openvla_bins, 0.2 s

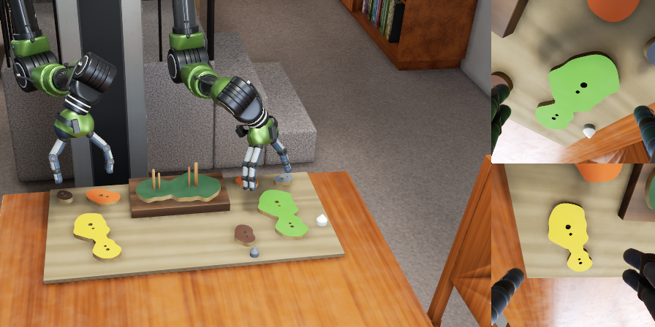R -382 19 1678, 13 96 26, 93 -21 29, 101, tips 0 -60 145, 12 59 146, -12 59 146. L 59 31 1814, 14 95 27, 70 -29 65, 126, tips 0 72 146, 12 -72 147, -12 -72 146. Camera 1096, 4 -84 -54

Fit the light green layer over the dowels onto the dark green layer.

128 128 128 128 128 128 205 128 128 128 128 128 128 128 128 128 133 131 130 127 117 124 255 128 128 128 128 128 128 128 128 128
